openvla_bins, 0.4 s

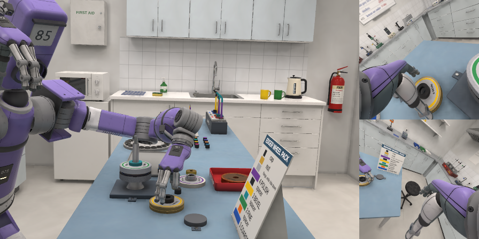R -337 -76 777, -3 99 17, 88 11 -47, 96, tips 15 -12 123, 21 106 124, 4 106 125, -13 107 122. L -35 207 1073, -7 98 16, 32 -13 94, 96, tips 15 12 123, 24 -104 125, 6 -106 125, -10 -40 66. Base. Camera 427, 3 -99 -17

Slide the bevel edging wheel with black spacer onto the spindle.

128 128 128 128 128 128 255 128 128 128 128 128 128 128 128 128 128 128 128 127 145 131 128 128 128 255 128 128 128 128 128 128 128 128 128 128 128 128 128 128 128
